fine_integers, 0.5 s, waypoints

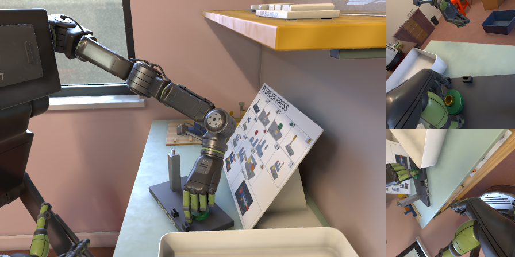R 404 -179 101, -37 91 17, 34 31 -89, 96, tips 15 -12 123, 21 106 124, 4 106 125, -13 107 122, -28 104 102. L 586 58 35, 0 0 -100, 4 100 0, 42, tips 17 -8 124, 15 -85 125, 6 -43 73, -10 -40 65, -21 -39 57. Base. Camera 859 -511 504, -41 83 -37, 90 43 -3
40385,-17855,10059,-12795,-5649,-501,9600,1494,-1203,12306,2111,10565,12424,395,10633,12532,-1254,10669,12163,-2814,10436,10223,58567,5826,3495,-675,-31374,-57,4174,1670,-759,12404,1509,-8535,12510,612,-4330,7308,-969,-4022,6518,-2144,-3938,5690,0,0,0

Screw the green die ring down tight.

40212,-17849,10146,-12815,-5671,-514,9600,1492,-1200,12307,2112,10562,12425,394,10631,12533,-1256,10666,12164,-2815,10434,10224,58339,5904,3605,8112,-30328,-65,3865,1476,-941,12410,1534,-8384,12509,613,-4320,7421,-977,-4030,6530,-2144,-3943,5884,-49,-3,-6
